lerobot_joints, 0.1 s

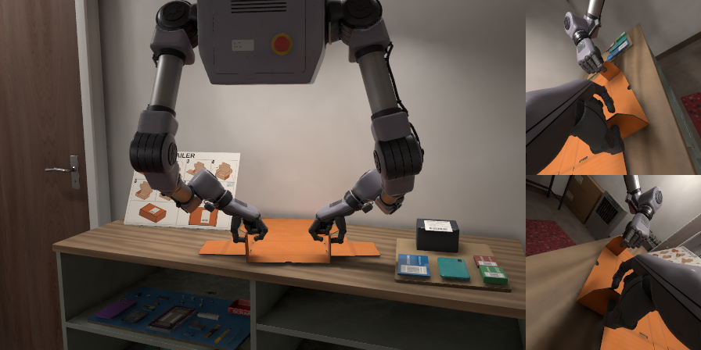R joints -27 15 92 -116 69 68, 204 -144 56, 8 14 -99, -1 99 14, 10, tips 16 28 107, 22 62 106, 5 44 71, -11 40 63, -27 38 57. L joints -34 3 97 -125 60 73, 182 75 56, 11 -12 -99, -18 97 -14, 12, tips 16 -28 107, 23 -65 106, 5 -44 72, -11 -40 64, -27 -38 57. Torso joints 698. Base. Camera -1231 -191 498, 97 16 -17, 16 -99 -1
{"right_j1.pos": -26.9, "right_j2.pos": 14.7, "right_j3.pos": 91.7, "right_j4.pos": -116.0, "right_j5.pos": 69.0, "right_j6.pos": 68.0, "right_grip.pos": 10, "right_thumb_x.pos": 15.8, "right_thumb_y.pos": 28.2, "right_thumb_z.pos": 106.7, "right_index_x.pos": 22.4, "right_index_y.pos": 62.1, "right_index_z.pos": 105.9, "right_middle_x.pos": 5.0, "right_middle_y.pos": 43.6, "right_middle_z.pos": 71.2, "right_ring_x.pos": -11.4, "right_ring_y.pos": 40.0, "right_ring_z.pos": 63.3, "right_little_x.pos": -27.1, "right_little_y.pos": 37.7, "right_little_z.pos": 57.0, "left_j1.pos": -34.1, "left_j2.pos": 3.2, "left_j3.pos": 97.0, "left_j4.pos": -125.0, "left_j5.pos": 59.9, "left_j6.pos": 73.4, "left_grip.pos": 12, "left_thumb_x.pos": 16.1, "left_thumb_y.pos": -27.6, "left_thumb_z.pos": 106.8, "left_index_x.pos": 22.6, "left_index_y.pos": -64.6, "left_index_z.pos": 106.4, "left_middle_x.pos": 5.0, "left_middle_y.pos": -43.7, "left_middle_z.pos": 72.3, "left_ring_x.pos": -11.4, "left_ring_y.pos": -40.3, "left_ring_z.pos": 63.9, "left_little_x.pos": -27.1, "left_little_y.pos": -37.9, "left_little_z.pos": 57.4, "t1.pos": 697.8, "forward.pos": 0.0, "left.pos": 0.0, "turn_left.pos": 0.0}

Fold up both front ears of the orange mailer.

{"right_j1.pos": -26.7, "right_j2.pos": 14.7, "right_j3.pos": 91.4, "right_j4.pos": -116.1, "right_j5.pos": 69.0, "right_j6.pos": 67.9, "right_grip.pos": 0, "right_thumb_x.pos": 16.8, "right_thumb_y.pos": 39.2, "right_thumb_z.pos": 103.7, "right_index_x.pos": 21.4, "right_index_y.pos": 53.1, "right_index_z.pos": 102.9, "right_middle_x.pos": 5.0, "right_middle_y.pos": 43.6, "right_middle_z.pos": 68.2, "right_ring_x.pos": -11.4, "right_ring_y.pos": 40.0, "right_ring_z.pos": 60.3, "right_little_x.pos": -27.1, "right_little_y.pos": 37.7, "right_little_z.pos": 55.0, "left_j1.pos": -33.9, "left_j2.pos": 3.4, "left_j3.pos": 96.8, "left_j4.pos": -125.0, "left_j5.pos": 60.0, "left_j6.pos": 73.6, "left_grip.pos": 0, "left_thumb_x.pos": 17.1, "left_thumb_y.pos": -39.6, "left_thumb_z.pos": 102.8, "left_index_x.pos": 21.6, "left_index_y.pos": -54.6, "left_index_z.pos": 102.4, "left_middle_x.pos": 5.0, "left_middle_y.pos": -43.7, "left_middle_z.pos": 69.3, "left_ring_x.pos": -11.4, "left_ring_y.pos": -40.3, "left_ring_z.pos": 60.9, "left_little_x.pos": -27.1, "left_little_y.pos": -38.0, "left_little_z.pos": 56.2, "t1.pos": 697.8, "forward.pos": -0.1, "left.pos": 0.0, "turn_left.pos": 0.0}
